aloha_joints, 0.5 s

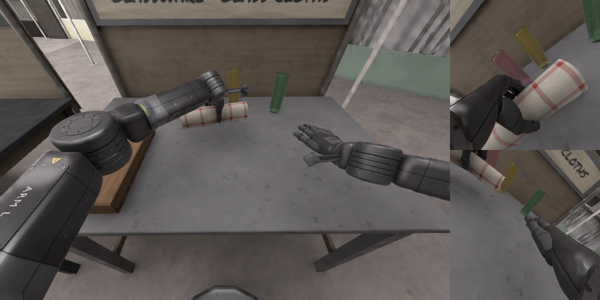R joints 111 70 -109 127 -146 58 -102, 527 -270 77, 31 0 -95, 95 0 31, 29, tips 56 104 74, 26 143 97, 5 153 102, -17 145 98, -40 123 85. L joints 100 6 -89 52 50 -62 60, 752 27 99, 20 1 -98, -98 -7 -20, 54, tips 19 -4 124, 21 -73 126, 4 -71 126, -13 -69 122, -28 -67 109. Torso joints 187. Base. Head 0 36. Camera 160 -3 472, 71 0 -71, 0 -100 0
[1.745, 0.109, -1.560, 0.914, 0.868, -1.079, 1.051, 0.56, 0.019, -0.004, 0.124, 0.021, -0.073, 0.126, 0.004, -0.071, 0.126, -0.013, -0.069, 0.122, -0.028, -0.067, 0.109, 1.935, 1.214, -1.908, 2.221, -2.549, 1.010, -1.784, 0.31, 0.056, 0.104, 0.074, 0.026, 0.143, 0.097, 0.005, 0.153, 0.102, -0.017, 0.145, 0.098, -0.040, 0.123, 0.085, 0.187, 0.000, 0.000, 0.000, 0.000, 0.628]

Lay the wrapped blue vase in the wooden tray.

[1.795, 0.326, -1.563, 1.216, 0.848, -1.413, 1.386, 0.41, 0.018, -0.041, 0.119, 0.021, -0.052, 0.120, 0.004, -0.059, 0.122, -0.012, -0.063, 0.120, -0.027, -0.065, 0.109, 1.934, 1.215, -1.909, 2.220, -2.549, 1.008, -1.785, 0.30, 0.055, 0.104, 0.074, 0.026, 0.143, 0.097, 0.005, 0.153, 0.102, -0.017, 0.145, 0.097, -0.040, 0.123, 0.086, 0.187, 0.000, 0.000, 0.000, -0.001, 0.628]
